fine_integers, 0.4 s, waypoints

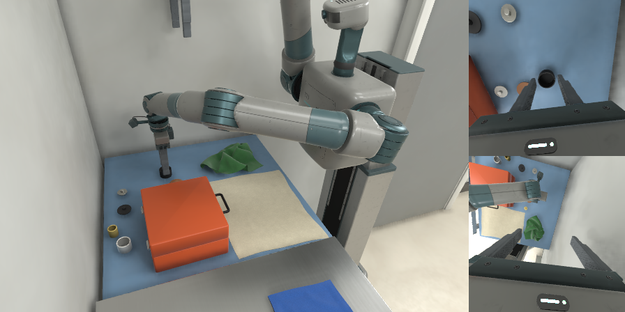R 504 -280 513, 0 0 -100, 9 -100 0, 128. L 620 -187 43, 0 0 -100, 1 -100 0, 56. Base. Camera 673 789 749, -26 -78 -57, -95 31 2
50356,-28002,51326,-31381,-1361,-12,12800,62034,-18695,4255,-31400,-83,34,5625,0,0,0

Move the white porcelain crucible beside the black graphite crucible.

50347,-27961,51340,-31393,-1362,-15,12800,67886,-8277,14576,-31410,-82,26,5625,5,-4,-3
